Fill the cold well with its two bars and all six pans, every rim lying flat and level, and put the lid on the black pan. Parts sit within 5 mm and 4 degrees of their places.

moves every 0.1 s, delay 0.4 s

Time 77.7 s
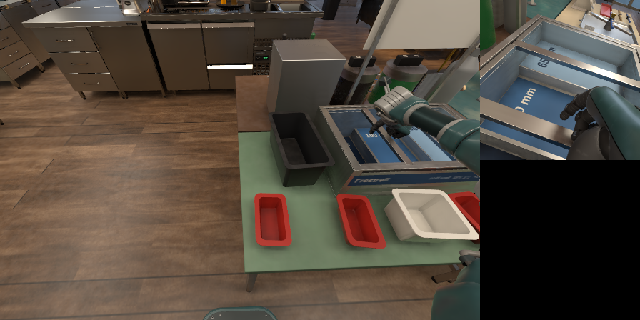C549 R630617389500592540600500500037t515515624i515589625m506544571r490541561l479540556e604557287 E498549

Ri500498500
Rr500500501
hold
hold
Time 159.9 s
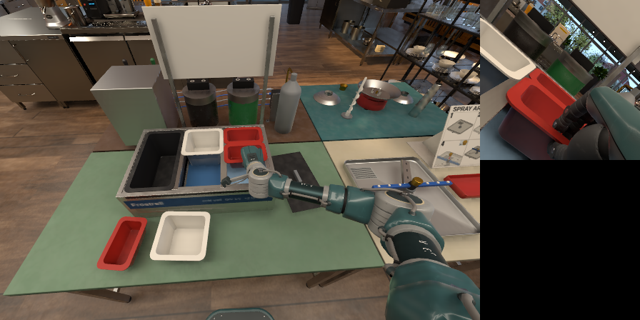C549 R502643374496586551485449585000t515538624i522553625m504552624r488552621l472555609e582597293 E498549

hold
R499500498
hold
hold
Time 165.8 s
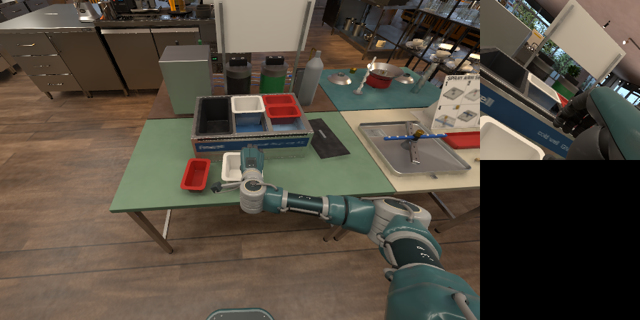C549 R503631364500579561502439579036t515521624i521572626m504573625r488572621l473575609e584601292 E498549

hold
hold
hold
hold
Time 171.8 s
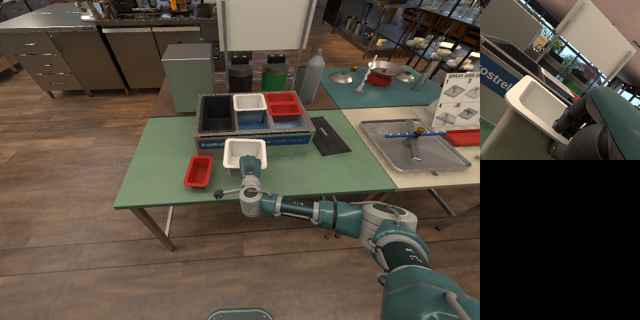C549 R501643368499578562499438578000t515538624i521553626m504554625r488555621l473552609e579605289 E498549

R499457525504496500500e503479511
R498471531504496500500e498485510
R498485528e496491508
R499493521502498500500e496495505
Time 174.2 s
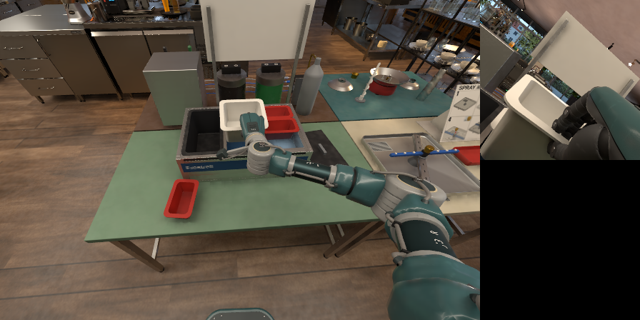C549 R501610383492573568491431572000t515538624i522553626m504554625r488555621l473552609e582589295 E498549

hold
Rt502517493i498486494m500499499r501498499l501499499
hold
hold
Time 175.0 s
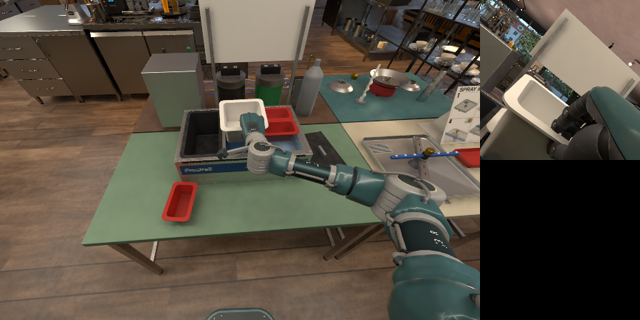C549 R501610384492573568491431572000t516538624i523552626m504554624r488555621l474552609e583589297 E498549

R498514499490502498500i500488495r500498499l499500500
R499523498491501499500
R499531499492501499500e495505501
R500537498494500499500e495508499
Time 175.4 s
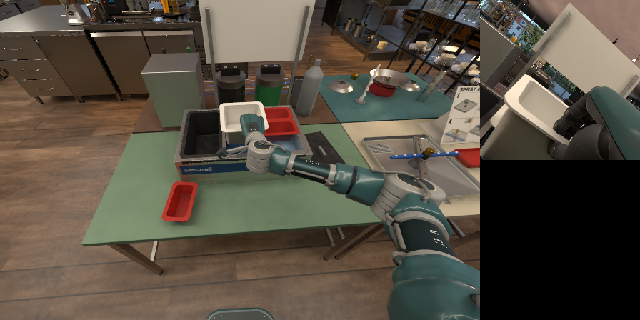C549 R501612384493576564491435576000t515538624i520552625m504554625r488555621l474553609e583588298 E498549

R499535499495500499500i498487494
R499530498496500500500
R499521499496500500500
R499511499
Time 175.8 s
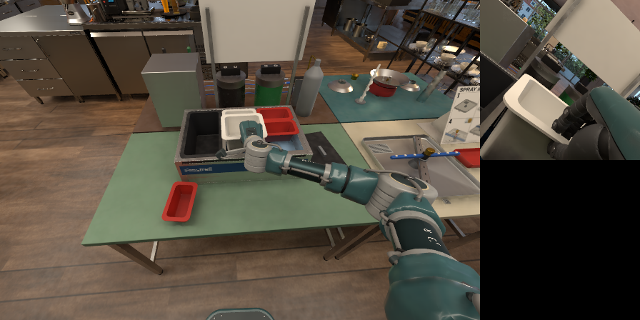C549 R501623384496584554491446584000t515538624i522552625m504554625r488555621l473553609e581589299 E498549

hold
hold
R499498498
Ri497486494
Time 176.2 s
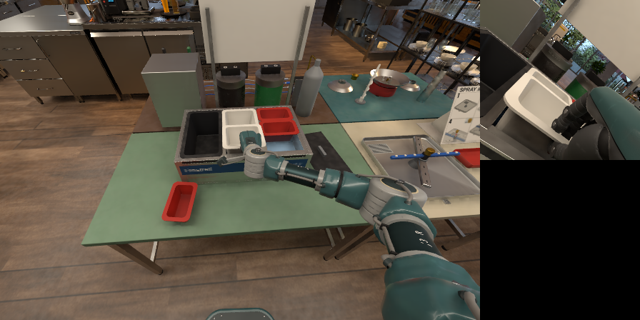C549 R501634384496587548491451587000t515538624i523552625m504554625r488555621l473553609e578593298 E498549

hold
hold
R499499498
R499499497
hold
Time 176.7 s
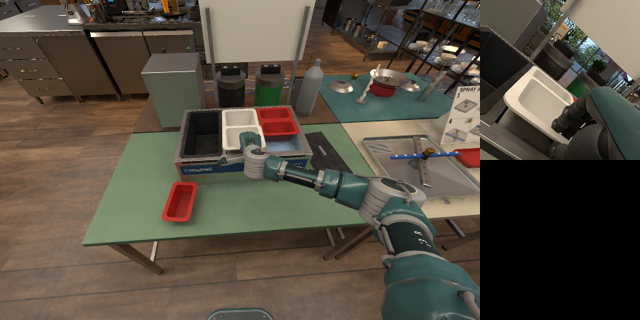C549 R501635383496587548491451587000t516538624i523553625m504554625r488555621l473553609e578593298 E498549

hold
hold
R499499498499500500500r500497499l501499500
R499500498
R499501499499500499500
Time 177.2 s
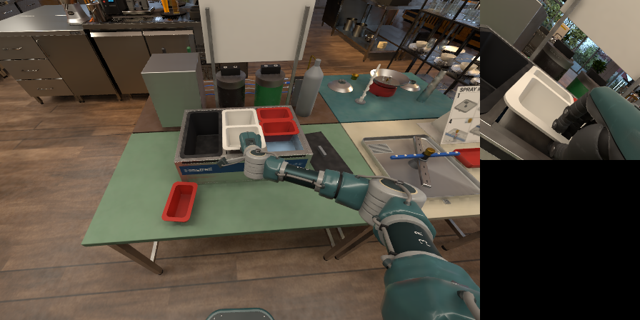C549 R501635383496587548491451587000t515539624i522553626m504554625r488555621l473553609e578593297 E498549

R498502498498500499500
R498502499
R498503498498500499500
R499504498
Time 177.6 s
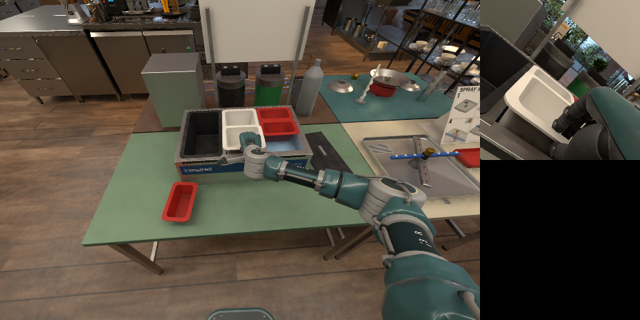C549 R501635383496588548491452587000t515539624i522553626m504554625r488555621l474553609e578593298 E498549

R499505498499500500500
R499505498
hold
hold
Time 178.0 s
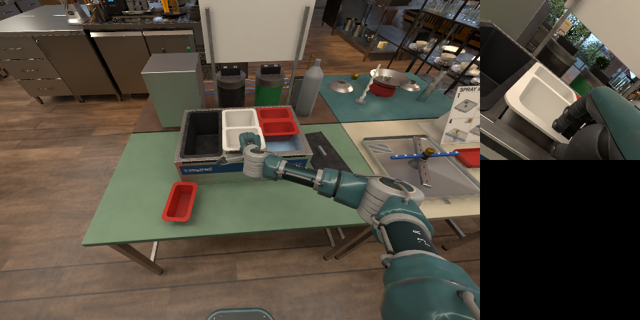C549 R501636383497589545490455589000t516539624i522553626m504554625r488555621l474553609e577593298 E498549

Rt502512496i498489496
R499499498t501504499i499496499m500499500r500499500
Rt500499500i500501500m500501500r500501500l500501500
R499498498i500500499
Rt500499500m500501500r500501500l500501500
R499498498t500501500
R499497499t500497500i500502500m500503500r500503500l500503500
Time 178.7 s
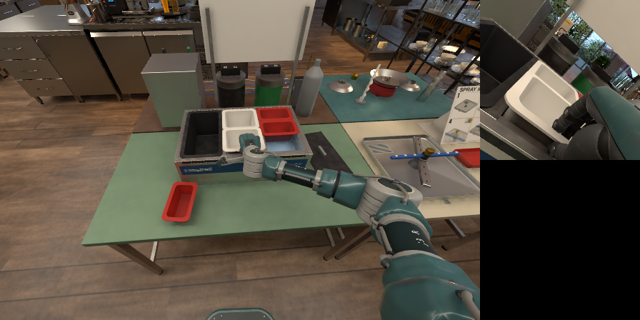C549 R500638383497589545490455589001t515538624i522554626m504555625r488555622l474553609e577594298 E498549

R499497499t500497500i500504500l500505500
R499496498t500490500i500510500m500508500r500508499l499510500
Rt500496499i499505499m500501499r500502499l500505500
R500498497t500490499i499507499m500506499r500506500l500507500
R500499497t500485499i499508500m500509500r500509500l500511500
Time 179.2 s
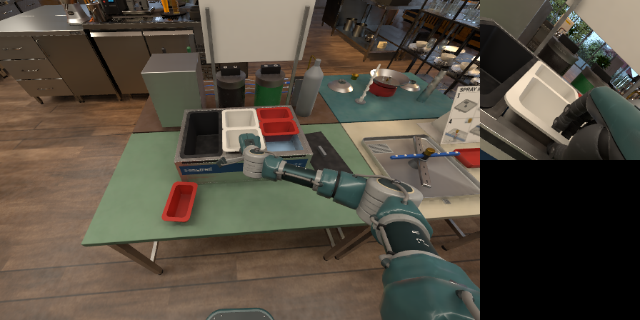C549 R500637383497589545490455589004t515537625i522556626m504556626r488557622l474554609e577593298 E498549

R500498496t499482499i500509500m500511500r500510500l499512500
R499499495t499482500
Rt499486501i500502500m500503500
hold
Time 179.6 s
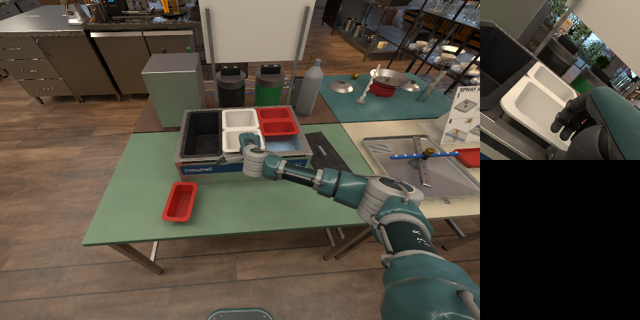C549 R500636383497589545491455589016t516531623i521564625m504561625r488563621l473563609e577593298 E498549

hold
Rt500491502
hold
R499499495t500492502e501496502
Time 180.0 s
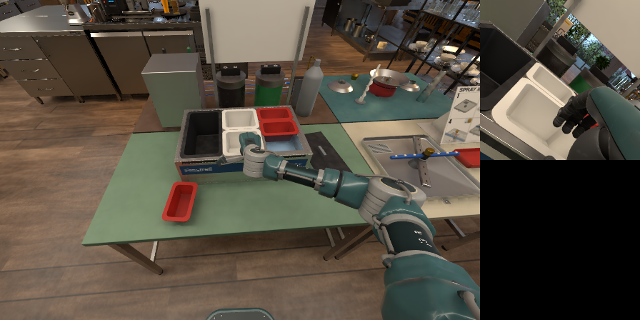C549 R501635382497589545491455589038t515519622i521572625m504572625r488573621l472574609e578593298 E498549

R498493491499499499500t500492502
R492490485500495500500t500495502
R483491481501489501500t500507500
R477499478501484502500t500509499
R474502478500481503500t500508499
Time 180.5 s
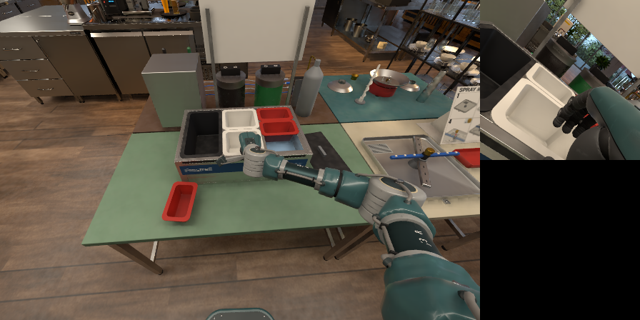C549 R501635382497589545491455589040t515518624i521572625m504572625r488573621l472574609e578592299 E498549

R475503480500480503500
R476503482500480503500
R477504482500480503500e505493500
R478503482499480504500
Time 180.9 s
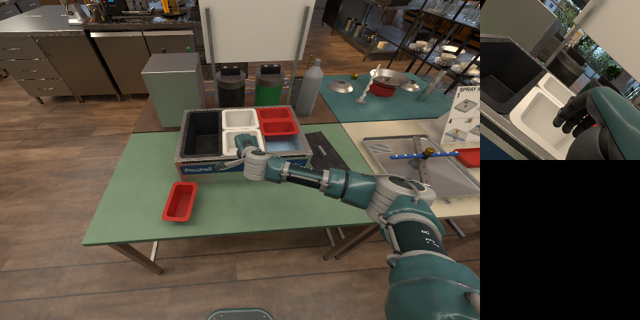C549 R495632375490589544480455587040t515517625i521572625m504572625r488573621l472574609e581591297 E498549

R479503483499480504500
R478503483499480504500
R477503482500480504500
R475504481500480504500
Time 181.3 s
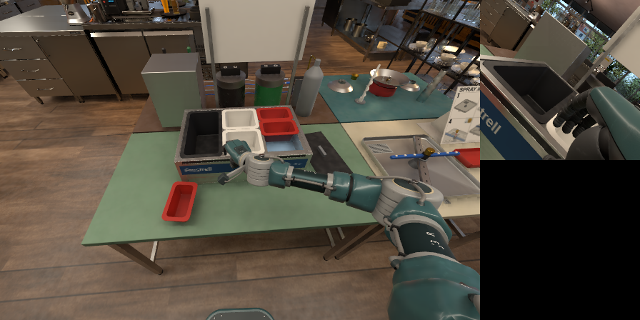C549 R485634367475588540458453578036t515521624i521572625m504572625r488573621l472574609e583590296 E498549

R474506480500480504500
R472508479501480504500
R471513478503480503500
R469519476504481502500
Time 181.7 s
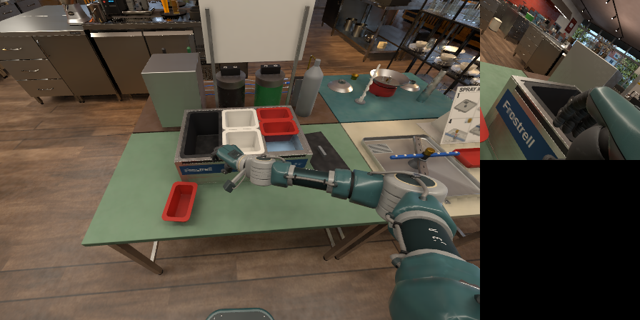C549 R476635360460587530441451564036t515521624i521572625m504572625r488573621l472574609e584587298 E498549

R470528476505481502500
R473537479506481502500
R481541485506481501500
R489539491505482501500
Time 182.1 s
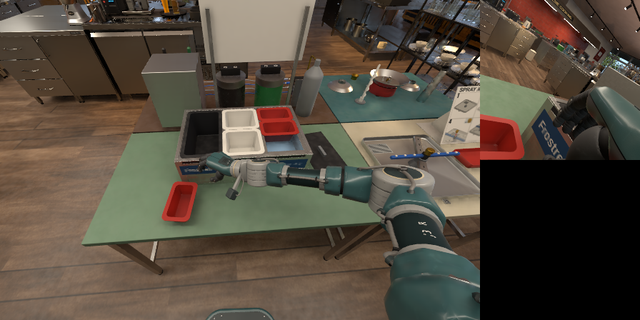C549 R465638352449584519428447545036t515521624i521572625m504572625r488573621l472574609e579586301 E498549

R496532496503486501500
R499524498501490501500
R499513499500494500500
R499505499500497500500
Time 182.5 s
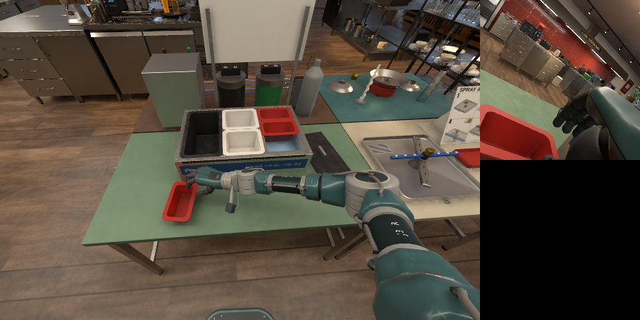C549 R454652344443581511421442520036t515521624i521572625m504572625r488573621l472574609e568593303 E498549

hold
hold
hold
hold
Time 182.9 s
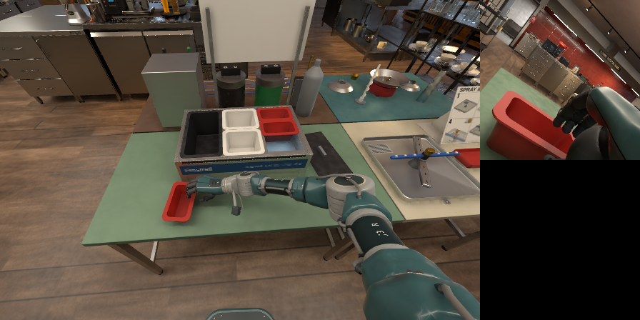C549 R453662343441580504420440506036t515521624i521572625m504572625r488573621l472574609e561597304 E498549

R499500500
hold
hold
R500500499
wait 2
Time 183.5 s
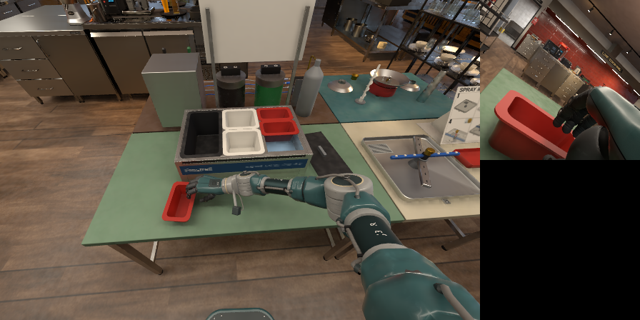C549 R453662343440580504420440505036t515521624i521572625m504572625r488573621l472574609e560597304 E498549

R496504498
R492509498
R490512497
R490512498t500502500i500498500m500498500r500498500l500497500
R491511499t500503500i500499500m500499500r500497500
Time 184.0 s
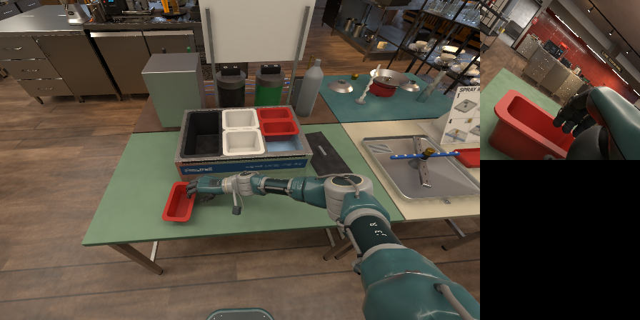C549 R453662343440580504420440505036t515521624i521572625m504572625r488573621l472574609e560597304 E498549

R492510500t500507499i500497500m500498500
R495506499t500501500i499500500m500500501
Rt500504499i500497500m500498500
R499499499t500499500i500499500
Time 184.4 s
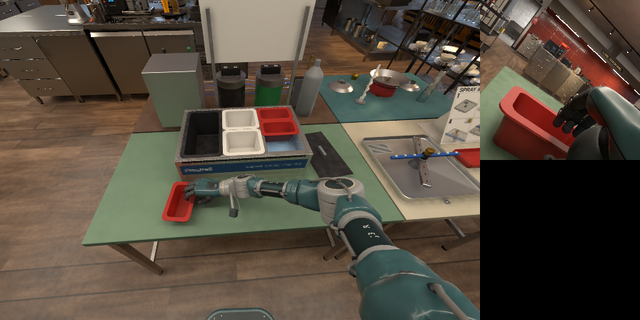C549 R450666343440580504420440505036t515521624i521572625m504572625r488573621l472574609e556600303 E498549

Rt500501500i500498500m500497499r500498500l500497500
Rt500502501i500495500m500495500r500496500l500495500
Rl500495500
Rt500504500i500495500m500496500r500496500l501494500
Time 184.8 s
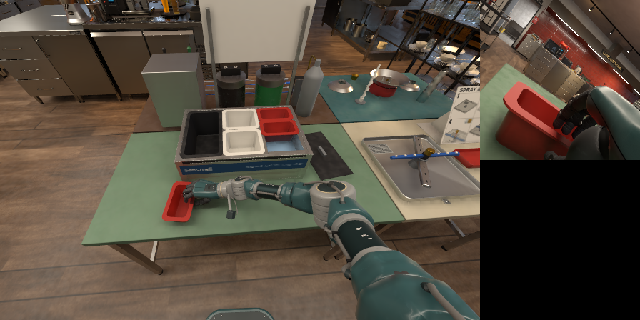C549 R448669343440580504420440506029t515526624i521569625m504570625r488570621l472572609e553602302 E498549

Rt500505500i500495500m500495500r500496500l501494500
Rt500505500i500495500m500495500r500496500l500495500
Rt500504500i500495500m500495500r500496500l500495500
Rt500505500i500495500m500495500r500496500l500495500
Rt500505500i500495500m500495500r500496500l500495500
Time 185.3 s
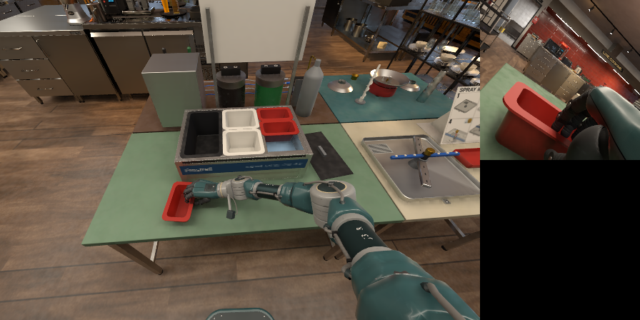C549 R448669343440580504420440506021t515528625i521564625m504565625r488566621l472566609e553602302 E498549

Rt500505500i500494500m500495500r500496500l500494500
Rt500505500i500494500m500495500r500496500
Rt499500500i500499500m500497500r500496500
Rt500506498i500496498m500499499r500493500l500497500
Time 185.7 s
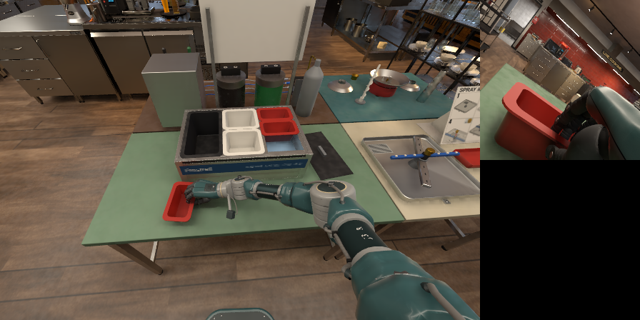C549 R448669343440580504420440506010t515534625i521558626m504559625r488561621l472559609e553602302 E498549

Rt501511496i499494497m500499498r500499500
Rt501516494i499493497m500498498r500499499
Rt501514495r500498499
Ri500492497m501497499r500498499l501498499
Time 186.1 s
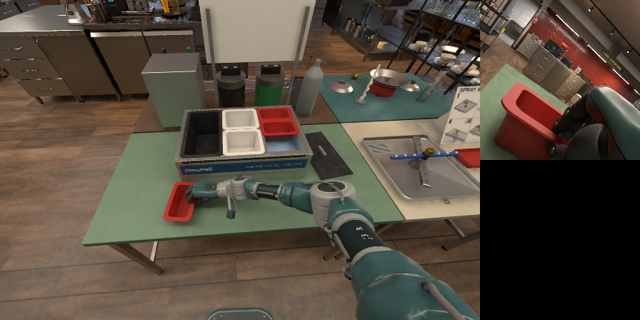C549 R448669343440580504420440505004t515536625i521555627m504555626r487557622l472553609e553602302 E498549

Rt501511496
Rr501498499
hold
R499495499
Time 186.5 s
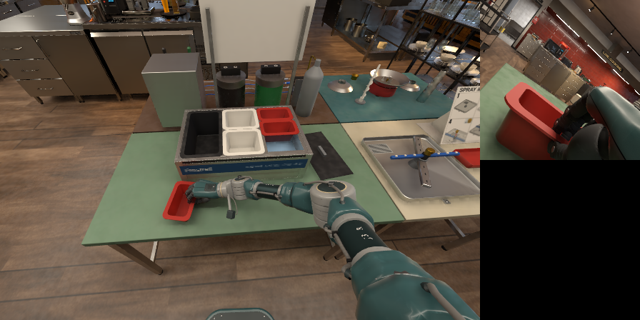C549 R448669343440580504420440505000t515539624i520555626m504555625r487556622l472552610e553602302 E498549

R499487499
R499474500
R499461500
R499450500
